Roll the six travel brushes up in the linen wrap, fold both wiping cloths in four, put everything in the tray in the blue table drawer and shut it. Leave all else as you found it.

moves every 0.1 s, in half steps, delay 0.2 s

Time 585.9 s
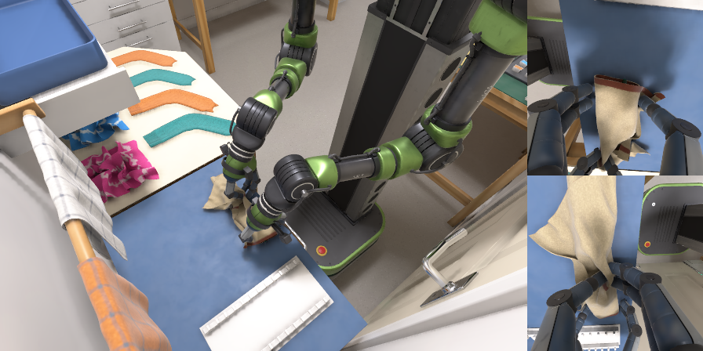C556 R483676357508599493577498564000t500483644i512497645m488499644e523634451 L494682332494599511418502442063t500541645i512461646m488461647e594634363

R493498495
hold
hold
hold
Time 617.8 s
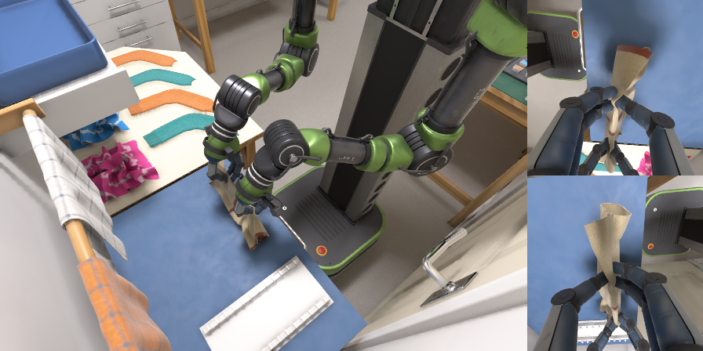C556 R473665364506599491580500559000t500487644i512502645m488501646e523634452 L489665339494599508419500441000t500508643i512494645m488493646e588634361

R510490507 L513490506
R510490507 L510490507
R508490506 L510490507
R508490506 L508490506
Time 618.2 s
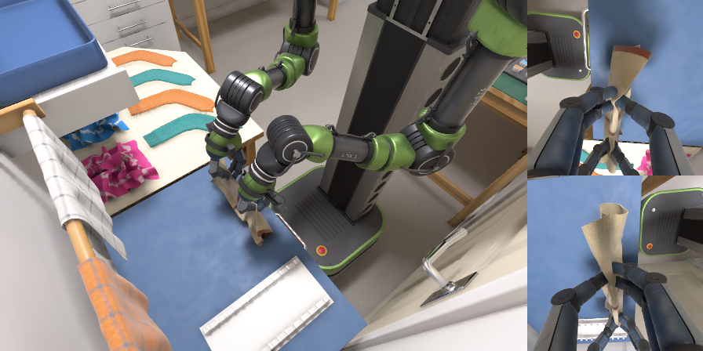C556 R474664365506599491580500559000t500487644i512502645m488501646e524634453 L491664340494599509419500441000t500508643i512494645m488493646e589634361

R507492505 L509492504
R505494503 L507492505
R503496502
hold
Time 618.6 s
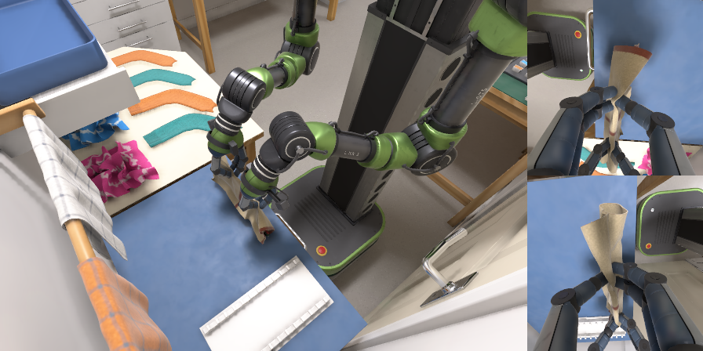C556 R475662366506599491580500559000t500487644i512502645m488501646e524634453 L492662341494599509419500441000t500508643i512494645m488493646e590634361

hold
hold
hold
hold
